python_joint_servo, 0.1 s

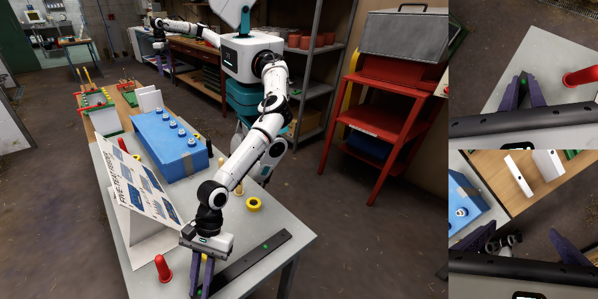R joints 138 75 -122 100 -76 102 53, 400 -440 275, 0 0 -100, -50 -87 0, 128. L joints 76 64 -106 42 -90 41 35, 527 744 22, 33 38 -87, 75 -66 0, 22. Torso joints 361. Base. Camera 529 1015 643, -26 -78 -57, -94 34 -4
right.servo_j([2.402, 1.306, -2.124, 1.742, -1.332, 1.786, 0.924])
right.gripper.move(0.128)
left.servo_j([1.332, 1.113, -1.852, 0.725, -1.575, 0.707, 0.608])
left.gripper.move(0.022)
torso.move(0.361)
base.move(0.000, 0.000, 0.000)

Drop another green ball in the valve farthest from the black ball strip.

left.servo_j([1.330, 1.112, -1.851, 0.723, -1.575, 0.706, 0.607])
left.gripper.move(0.009)
